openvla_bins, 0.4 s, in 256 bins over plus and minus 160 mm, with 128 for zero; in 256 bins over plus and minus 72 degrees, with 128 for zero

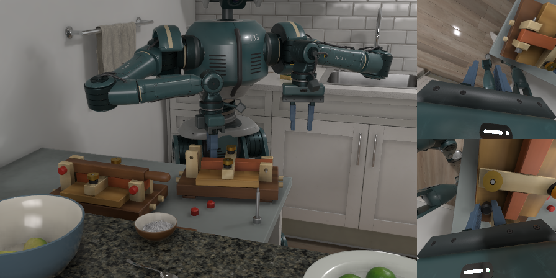R 11 38 1348, 1 95 31, 24 29 -93, 24. L 263 -37 1311, 1 95 31, -99 -2 10, 35. Base. Camera 543, -1 -95 -31

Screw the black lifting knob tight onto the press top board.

128 128 128 129 208 155 44 128 128 128 128 128 128 81 128 128 128
